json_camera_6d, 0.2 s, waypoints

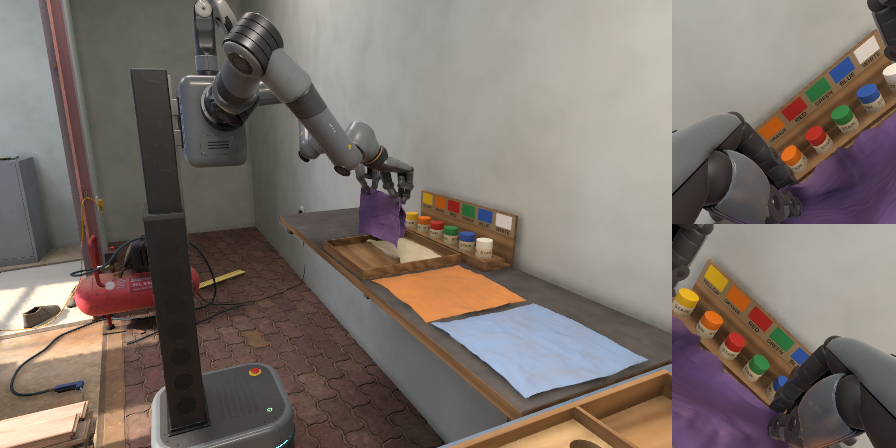R 176 -71 1156, 22 92 33, 84 -35 42, 0, tips 17 40 124, 24 53 124, 6 50 126, -14 43 56. L 111 -109 1310, 23 92 31, -92 31 -25, 0, tips 16 -37 124, 24 -53 126, 6 -51 125, -14 -43 56. Base. Camera 1218, -1 -97 -25
{"right": {"position": [0.176, -0.071, 1.156], "rotation": [-0.496, -0.184, 0.849, 0.840, -0.348, 0.416], "gripper": 0.000, "thumb": [0.017, 0.040, 0.124], "index": [0.024, 0.053, 0.124], "middle": [0.006, 0.050, 0.126], "ring": [-0.014, 0.043, 0.056]}, "left": {"position": [0.111, -0.109, 1.310], "rotation": [0.328, 0.226, -0.917, -0.917, 0.310, -0.252], "gripper": 0.000, "thumb": [0.016, -0.037, 0.124], "index": [0.024, -0.053, 0.126], "middle": [0.006, -0.051, 0.125], "ring": [-0.014, -0.043, 0.056]}, "base": [0.000, 0.000, 0.000]}

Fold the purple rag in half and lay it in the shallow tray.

{"right": {"position": [0.176, -0.061, 1.157], "rotation": [-0.497, -0.185, 0.848, 0.840, -0.349, 0.416], "gripper": 0.000, "thumb": [0.020, 0.061, 0.116], "index": [0.023, 0.044, 0.121], "middle": [0.006, 0.039, 0.120], "ring": [-0.013, 0.043, 0.056]}, "left": {"position": [0.111, -0.099, 1.312], "rotation": [0.329, 0.225, -0.917, -0.916, 0.311, -0.253], "gripper": 0.000, "thumb": [0.020, -0.061, 0.115], "index": [0.023, -0.039, 0.120], "middle": [0.006, -0.042, 0.120], "ring": [-0.013, -0.043, 0.056]}, "base": [0.000, 0.000, 0.000]}
